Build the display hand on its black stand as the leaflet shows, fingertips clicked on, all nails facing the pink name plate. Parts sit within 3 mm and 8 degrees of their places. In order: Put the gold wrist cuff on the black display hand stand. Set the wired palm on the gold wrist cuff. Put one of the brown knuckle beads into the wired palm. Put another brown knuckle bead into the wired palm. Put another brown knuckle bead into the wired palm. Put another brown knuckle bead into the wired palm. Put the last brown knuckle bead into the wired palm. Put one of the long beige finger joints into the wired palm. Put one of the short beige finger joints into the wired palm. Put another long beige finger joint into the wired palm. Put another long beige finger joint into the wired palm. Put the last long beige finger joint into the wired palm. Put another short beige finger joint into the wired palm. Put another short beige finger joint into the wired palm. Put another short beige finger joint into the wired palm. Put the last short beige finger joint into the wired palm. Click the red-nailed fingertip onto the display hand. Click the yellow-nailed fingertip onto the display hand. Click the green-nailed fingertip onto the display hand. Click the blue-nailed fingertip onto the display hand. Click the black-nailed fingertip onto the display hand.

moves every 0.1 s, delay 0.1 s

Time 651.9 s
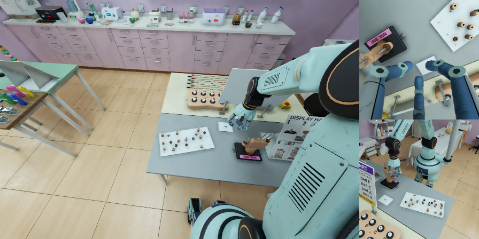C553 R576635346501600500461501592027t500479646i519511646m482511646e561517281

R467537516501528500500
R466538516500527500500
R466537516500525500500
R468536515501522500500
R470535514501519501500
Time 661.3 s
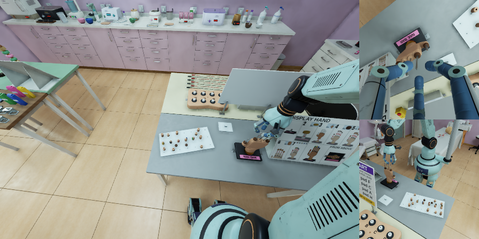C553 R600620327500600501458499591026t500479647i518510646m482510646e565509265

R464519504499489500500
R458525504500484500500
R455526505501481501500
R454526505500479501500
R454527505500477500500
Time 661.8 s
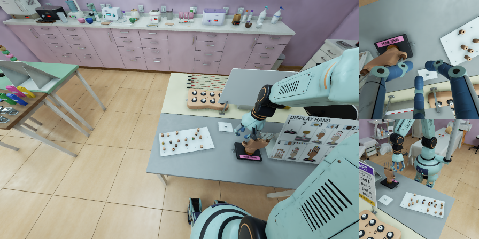C553 R578631330500600500434500575026t500479647i518510646m482510646e561510268

R453527505500475501500
R454526506501475501500
R454527505501474501500
R454527505500474501500
R454527505500474501500
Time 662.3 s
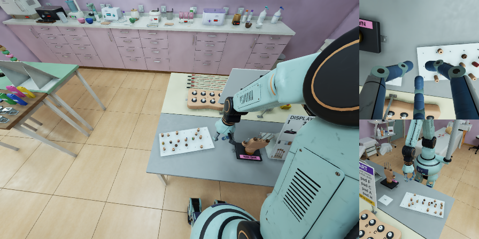C553 R553646332501600500407501537026t500479647i518510646m482510646e554514278

R454526506500475501500
R453527505500477501500
R454527505500478501500
R456526505501481501500
R457524505501484501500
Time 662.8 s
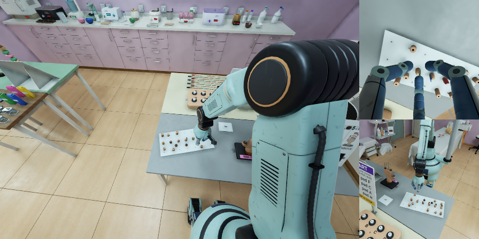C553 R527661335501600500400500493026t500479647i518510646m482510646e542524290

R463521504500487500500
R472517503500491500500
R481511502501495501500
R488506502
R495503500
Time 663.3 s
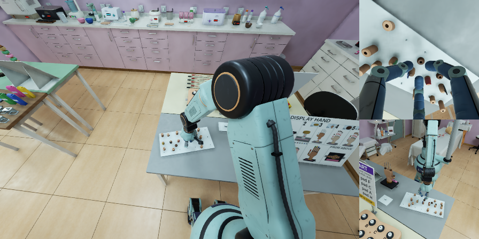C553 R511670337501600500403501476026t500479647i518510646m482510646e531533297

R499501500
hold
hold
R500505500
R500511500499500500500
R501517500
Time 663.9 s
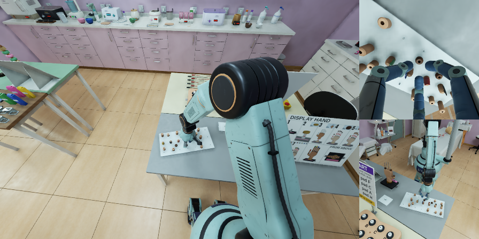C553 R510671337500600501403500476026t500479647i518510646m482510646e530534298

R501520500
R500517500
R500511500
R500506499
hold
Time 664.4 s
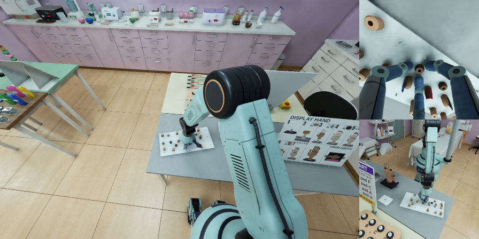C553 R511680337500600499403500476026t500479647i518510646m482510646e528540302

hold
Rt500505500i497498501m504498501
hold
R500501500t500505500i496498500m504498500
Rt500504500i495497500m505497500
Rt500503499i496498498m505497498
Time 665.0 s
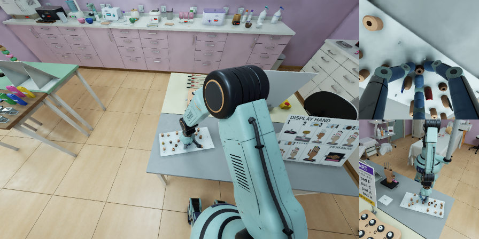C553 R511680337500600500403500476019t500483647i516509647m485509647e528540303

Rt500506497i492496496m508495496
Rt500508495i489494493m511493493
Rt500508496m511494494
hold
Ri490494495
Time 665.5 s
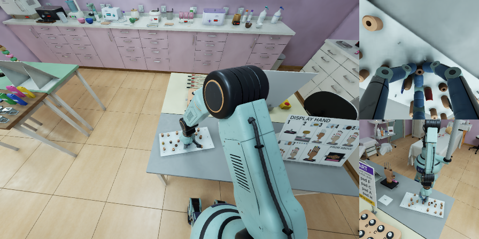C553 R511681337500600500403500476013t500486646i513508646m487506646e528541303

Rm510495495
R500499500
R500494500
R501487500
R506476499500501500500
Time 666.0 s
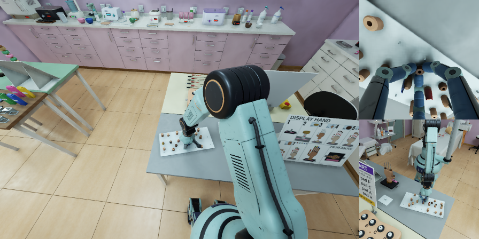C553 R511680337500600500403500476013t500486646i514508646m488507646e529540302

R514468498500503500500
R527466498500506500500
R539467496500508500500
R545469495500509500500
R546470494499511500500
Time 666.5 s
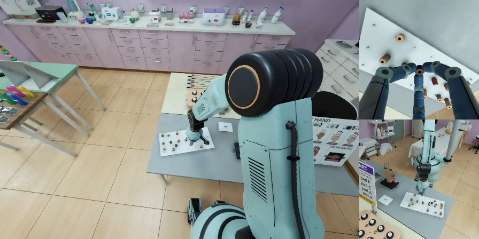C553 R522664336500600500401500484013t500486646i514508646m488507646e538527293

R546470494499512499500
R547470495500512499500m511496495
R547470495500513499500
R547470495499514499500
R547470495499514499500
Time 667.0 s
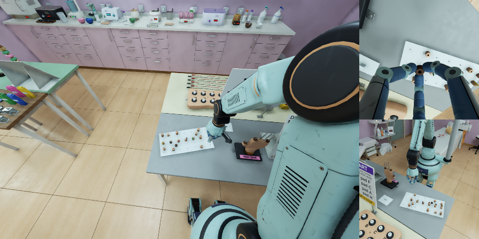C553 R547647333499600501400499506013t500486646i514508646m488507646e551516280

R547470496499514499500
R547470495500514499500
R547471495500514499500
R547470496499513499500
R548470496499513500500
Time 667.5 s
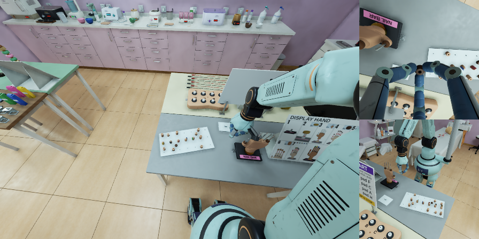C553 R573631330500600501405499531013t500486646i514507646m488507646e559509268

R548471495500512500500
R548472495500511499500
R549475495499511499500
R547481496499509499500
R541494496499507499500
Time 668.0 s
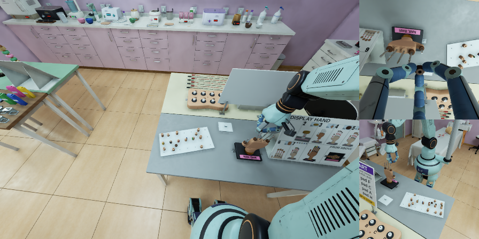C553 R596616327499600501413499550013t500486646i514507646m488507646e564508262

R531506497500505499500
R518511498
R507510499500501499500
R501507500
hold
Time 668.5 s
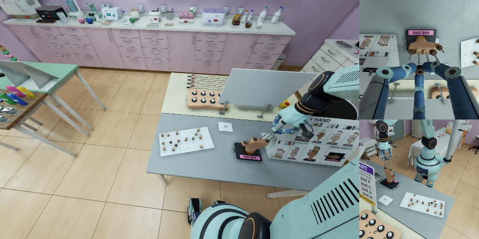C553 R613616326500600500419500558013t500486646i514507646m488507646e569510265

Ri489494494m510494494
hold
hold
R501504500
R501509501
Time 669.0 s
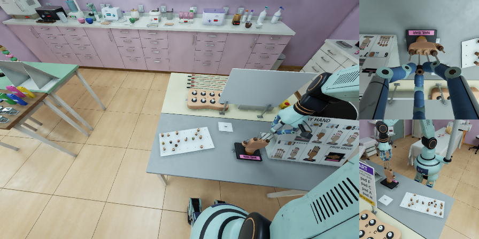C553 R613617326500600500419500558013t500486646i514507646m488507646e570510266

R501511501
R500513500
R500520500
R500526500
R500530500
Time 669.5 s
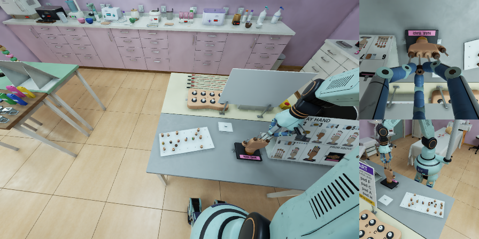C553 R613624326500600500419500558013t500486646i514507646m488507646e572512269

R500529500
R500522500
R500513500t500505498i492496496m507496497
R500507500t500502499i497498499m502499499
Rt500499500i501501500m499501500
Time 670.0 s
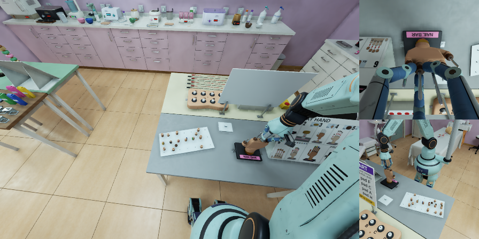C553 R613637326500600500419500558013t500486646i514507646m488507646e576516275

Rt500497500i503502500m498502500
Rt500495500i504502500m496502500
hold
Ri501501500
hold
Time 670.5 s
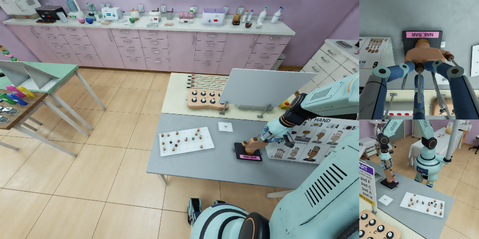C553 R613638326500600500419500558022t500481646i518509646m484509646e576516275

hold
hold
R500494500
R500487500
R500475500
R500465500
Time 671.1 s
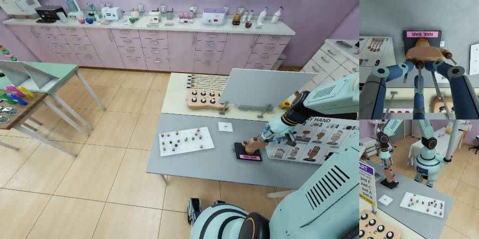C553 R613635326500600500419500558024t500480646i518510646m483509647e575515274

R499455500
R496452501
R487462502t500499500m499501500
R477477502499499500500i501500500
R466495503i501501500
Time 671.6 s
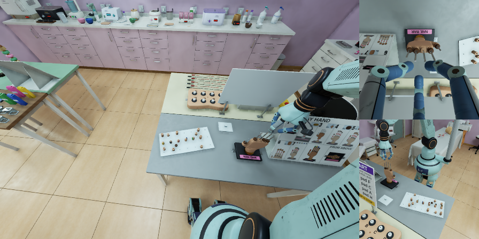C553 R609612327500600500419500558024t500480646i518510646m483510647e568509264

R457510504500498501500t500499500m499501500
R452519504
R451523504500498500500
R452525504500498500500
R452526504500498501500
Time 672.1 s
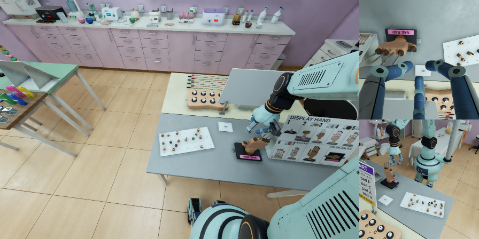C553 R585619328501600500417501555027t500479646i519511646m482511647e561507262

R452527504500498501500
R451527504500497501500
R451527504
R451527504501498501500
R452527505501497501500
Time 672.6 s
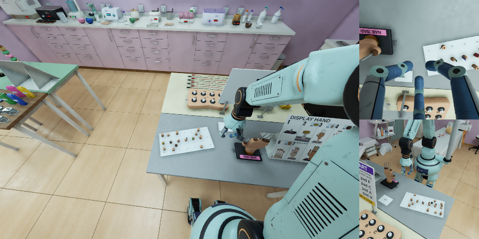C553 R559634331501600500415501552027t500479646i519511646m482511647e556510269

R452527504500497501500
R452527504500498501500
R452527505500498501500
R452527505500498501500
R452527504501498501500
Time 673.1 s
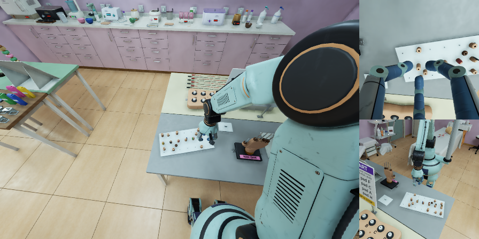C553 R532649333501600499412501548027t500479646i519511646m482511647e546516281

R452527504501498501500
R452527505500498501500
R452527505500498501500
R455525504
R462522503500499501500
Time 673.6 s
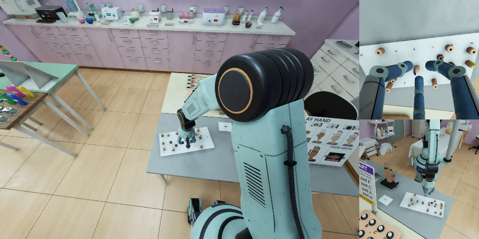C553 R506663335501600500411501545027t500479646i519511646m482511647e531528292

R469518503
R479512502501499501500
R488507501
R495503501
hold
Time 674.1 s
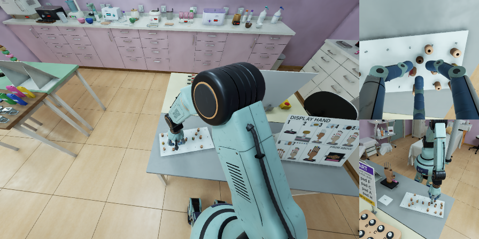C553 R493670336500600500410500544027t500479646i519511646m482511647e521536296

R500500500500500500500
hold
R500501500
R500505500
R500511500
R500517500
R500520500
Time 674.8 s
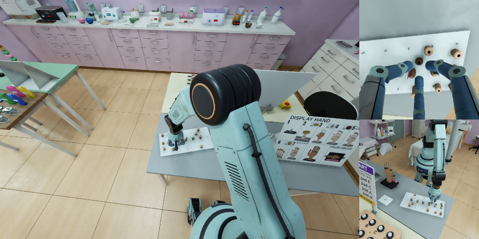C553 R493673336500600500410500544027t500479646i519511646m482511647e520538297

R500517500
R500511499
R500505499
hold
hold
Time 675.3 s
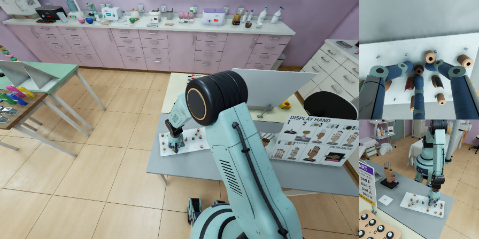C553 R493680336500600500410500544027t500479646i519511646m482511647e519543300

Rt500504500i496498500m504497500
R500501500
Rt500504500i496498500m504497500
Rt500504500i496497500m505498500
Rt500504500i496497500m504498500
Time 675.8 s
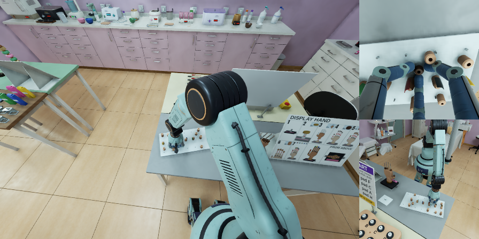C553 R493680336500600500410500544019t500482646i515509646m485508647e518543301

Rt500501500i498499499m502499499
Rt500503498i495497497m506496496
Rt500507496i491495494m510494494
Rt500508496i490494494m510494494
Ri491495495m509495495
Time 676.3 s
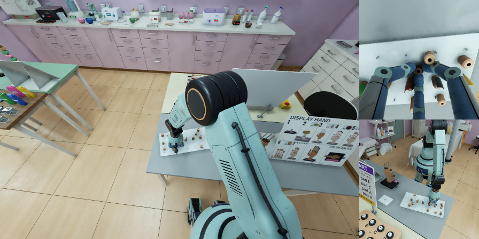C553 R493680336500600500410500544014t500484646i513508646m487507646e518543301

hold
Ri492495496
hold
R500499500
R500495500
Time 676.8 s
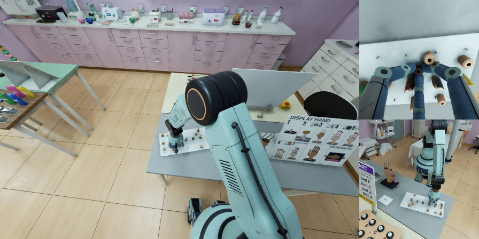C553 R493680336500600500410500544013t500485646i513507645m488507646e519543301

R501488500
R503477500
R508467500
R520462499500501500500
R532463497499502500500m508494496
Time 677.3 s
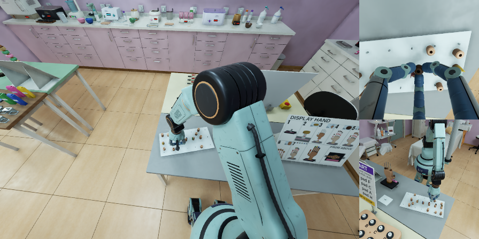C553 R496669336500600500410500544013t500485646i513507645m488507646e522536296

R541467496499502500500
R545472496499502499500
R546474496500502499500
R547474496500502500500
R548474496499502500500
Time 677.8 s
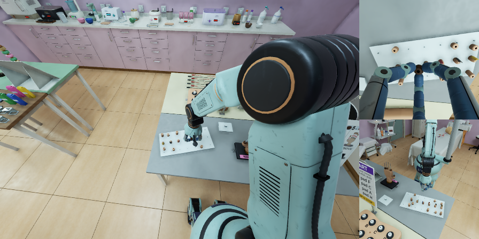C553 R519652334500600500412499547013t500484646i513507645m488506646e537521286

R548474496499503499500
R547474497500503499500
R546474496500502499500
R547474496500502499500
R548474496499503499500
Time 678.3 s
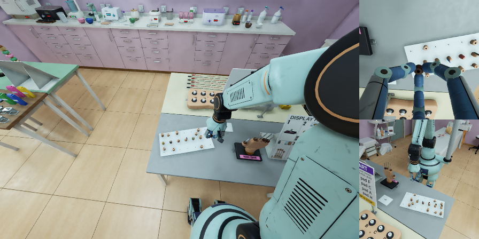C553 R542639332499600500414499551013t500484646i513507645m488506646e550512274

R548474497499503499500
R547474497500503499500
R548475497500502499500
R549477497499502499500
R550480496499502499500
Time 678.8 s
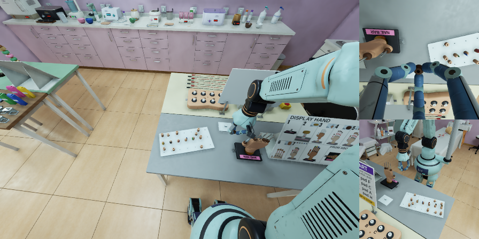C553 R571624329499600500417499555013t500484646i513507645m488506646e557507264

R551483497500502499500
R552487496500502499500
R550491496500502499500
R543495497
R535498498499501499500t500508496i493495497m507494496
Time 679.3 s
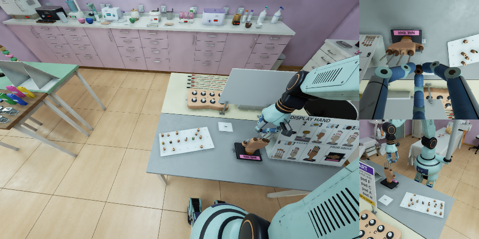C553 R598616327499600500419499558013t500484646i513507645m488506646e563507262

R524500499
R515500499
hold
R501500500
hold
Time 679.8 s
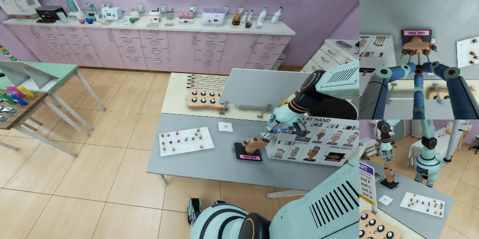C553 R607616326500600499419500559013t500485646i513507646m488506646e567509264

hold
hold
R500504500
R501509500
R501512501
R500513500
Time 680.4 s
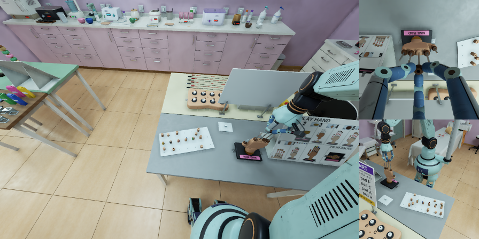C553 R607617327500600499419500559013t500485646i513507646m488506646e568509265

R500519500
R500525500
R500529500
R500528500
R500521500
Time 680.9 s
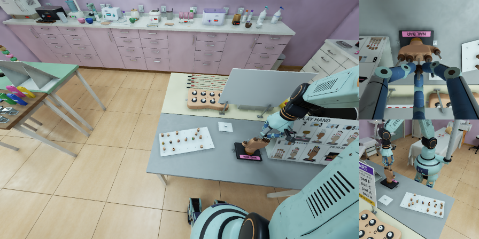C553 R607629327500600499419500559013t500485646i513507646m488506646e571512271

R500513500t500506497i495496497m505496497
R500507500t500502499i498498499m502498499
Rt500499500i501501500m499501500
Rt500497500i503502500m497502500
Rt500496500i504502500m496502500
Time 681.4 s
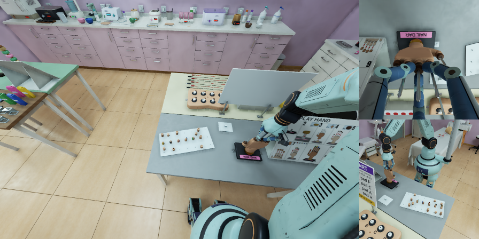C553 R607636327500600499419500559014t500484646i513507646m487507646e573515274

Rm497501500
hold
hold
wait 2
R500495500
R500489500
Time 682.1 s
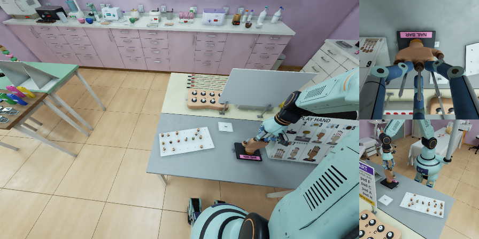C553 R607636327500600499419500559023t500480646i517509646m483509646e573515274

R500478500i501501500m499501500
R500468500
R499459500500501500500
R497454501
R491461503500502500500m499501500
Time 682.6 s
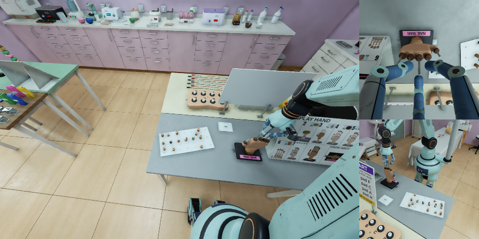C553 R607622327500600500419500559025t500480646i518510646m483509646e568510267

R483473506500503500500
R473491510500504501500t500499500
R466507512500505501500
R461520513499506500500
R459527513500508500500
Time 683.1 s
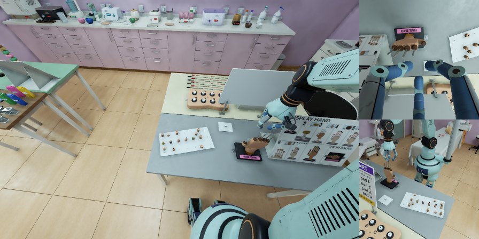C553 R596611331500600500423500564026t500479646i518510646m482510646e563507262

R460529513501508501500
R460531513500508501500
R460532513500509500500
R461532513501509500500
R461532513501509501500
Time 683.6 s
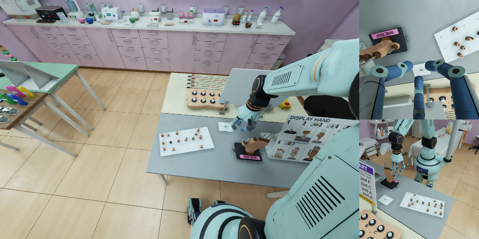C553 R574627338501600499434501575026t500479646i518510646m482510646e559511272

R462532513501509501500
R462532513501509501500
R461532513501509500500
R461532513501508500500
R462533512501507501500
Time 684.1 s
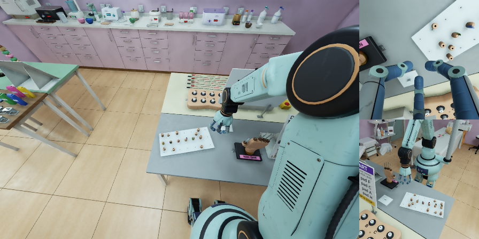C553 R553645345501600500448501585026t500479646i518510646m482510646e553519286

R467535511501506501500
R473537509500506501500
R482534506500504501500
R491529503501503500500
R497521501
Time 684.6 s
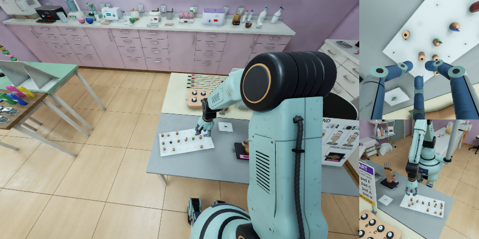C553 R536664350500600499458501591026t500479646i518510646m482510646e545532299

R499512500
R500505500
R500502500
hold
hold
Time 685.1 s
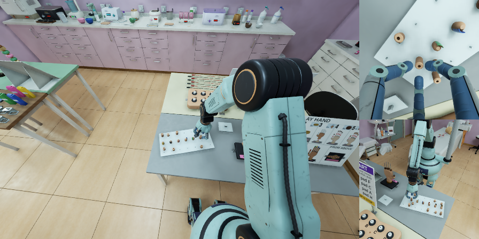C553 R535671350500600500459500591026t500479646i518510646m482510646e544536303

R501505500
R501510501
R500511501
R500510501
R500506500500500501500
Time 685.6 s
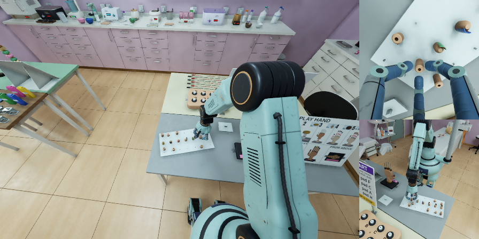C553 R536674350500600500459500591026t500479646i518510646m482510646e544538304

hold
hold
Rt500504500i496498500m504498500
hold
R500501500
